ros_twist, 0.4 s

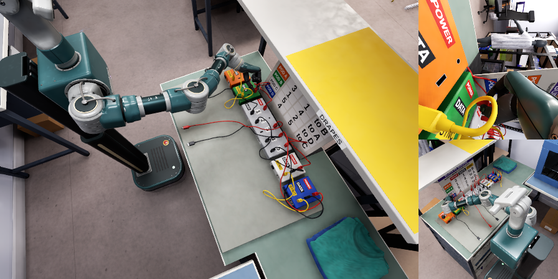R 717 -85 898, 2 -76 -65, 100 0 3, 1, tips 16 35 124, 16 56 125, 7 45 63, -10 43 57, -22 42 52. Base. Camera 324 -592 1723, 9 37 -92, 93 -35 -5

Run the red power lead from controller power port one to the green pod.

twist: {linear: {x: -0.002, y: -0.002, z: -0.012}, angular: {x: 0.00, y: 0.00, z: 0.00}}
gripper: {position: 0.000}
thumb: {thumb_x: 0.000, thumb_y: 0.000, thumb_z: 0.000}
index: {index_x: 0.000, index_y: 0.000, index_z: 0.000}
middle: {middle_x: 0.000, middle_y: 0.000, middle_z: 0.000}
ring: {ring_x: 0.000, ring_y: 0.000, ring_z: 0.000}
little: {little_x: 0.000, little_y: 0.000, little_z: 0.000}
cmd_vel: {linear: {x: 0.000, y: 0.000}, angular: {z: 0.000}}
